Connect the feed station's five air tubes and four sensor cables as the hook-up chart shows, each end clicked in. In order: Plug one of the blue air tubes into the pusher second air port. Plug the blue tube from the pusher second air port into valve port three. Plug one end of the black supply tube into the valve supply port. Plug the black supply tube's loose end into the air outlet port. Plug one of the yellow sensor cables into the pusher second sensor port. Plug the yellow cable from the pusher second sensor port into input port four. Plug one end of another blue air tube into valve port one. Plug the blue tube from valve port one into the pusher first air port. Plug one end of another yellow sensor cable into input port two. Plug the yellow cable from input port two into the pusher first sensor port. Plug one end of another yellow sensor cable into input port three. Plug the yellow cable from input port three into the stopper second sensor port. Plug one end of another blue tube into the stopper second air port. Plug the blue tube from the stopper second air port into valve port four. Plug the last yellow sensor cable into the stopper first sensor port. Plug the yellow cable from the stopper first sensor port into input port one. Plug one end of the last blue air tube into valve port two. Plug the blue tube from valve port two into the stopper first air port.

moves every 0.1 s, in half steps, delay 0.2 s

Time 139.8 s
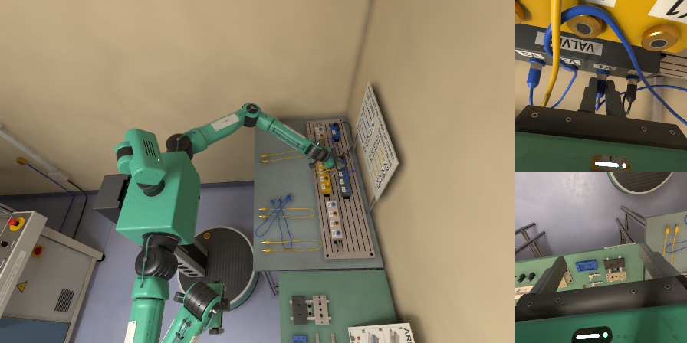C556 R443736270500600500500500600110e390719204 L581808454577563501499500600013e460741493

L496500502498500501519
L494500502499502503500
L486490502
L477474501499500503500
L461456501499500503500
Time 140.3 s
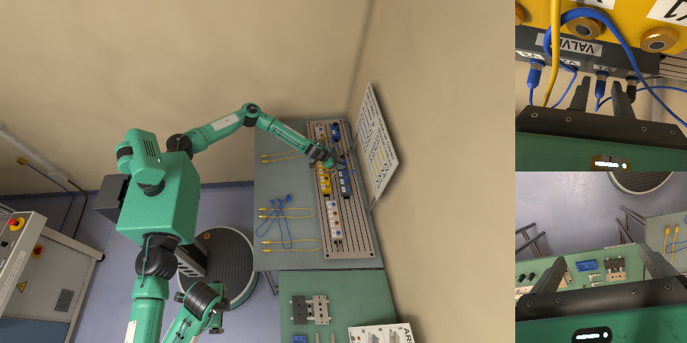C556 R443736270500600500500500600110e390719204 L580809454577564500499501600032e460741493

L451442501500500506500
L441432503500500511500
L435424505501502517500e470442536
L431428517500504526500
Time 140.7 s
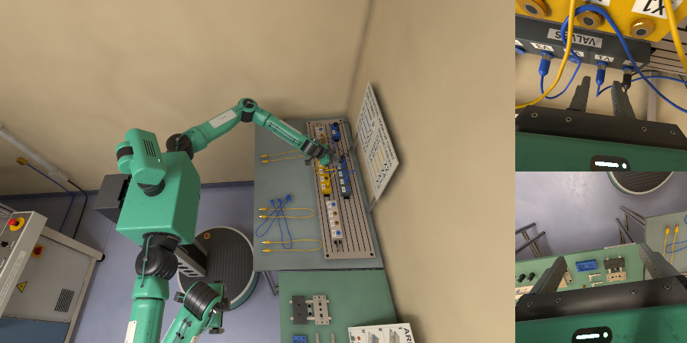C556 R443736270500600500500500600110e390719204 L573801454575566500499501600032e455736499

L431442531500506532500
L438466543502508536500
L445486551502512536500
L449498556503512538500
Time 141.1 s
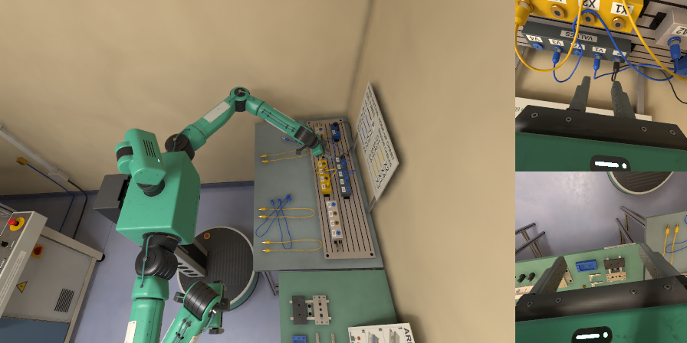C556 R443736270500600500500500600110e390719204 L559786457563578498502501600032e447724507

L451504559503512538500
L451504555505514537500
L452504557505514537500
L452502557506512536500e505488496
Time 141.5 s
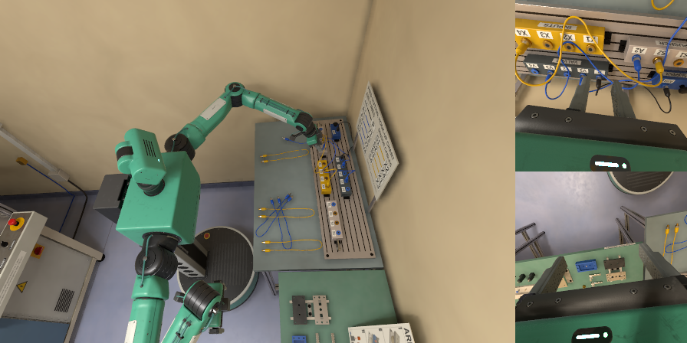C556 R443736270500600500500500600110e390719204 L549785469540592495510501599032e443721510

L452502557508512536500e508490494
Re504500500 L452504557508512536500e511492491
L452506557508512536500
L452508557510512535500
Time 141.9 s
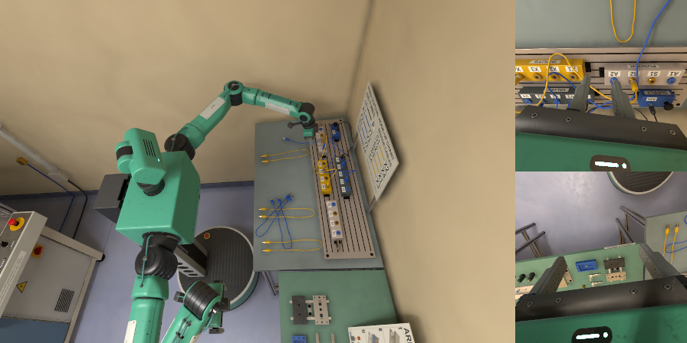C556 R443736270500600500500500600110e390718204 L539786480515599497520500598032e443719511

L452512557512512534500
L452522557513512536500
L452530557513514536500
L452538557514514533500
